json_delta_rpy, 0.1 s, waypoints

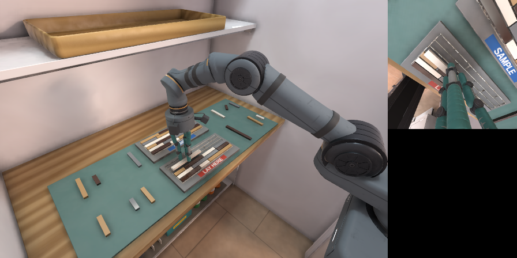R 645 93 61, -16 -1 -99, 99 -4 -16, 24. Camera 256 472 612, 54 -58 -61, -71 -70 4

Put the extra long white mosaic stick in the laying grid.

{"arm": {"position": {"x": -0.2, "y": 0.3, "z": 0.0}, "rotation": {"roll": 0.0, "pitch": -0.2, "yaw": -0.1}, "grip": 0.15}}
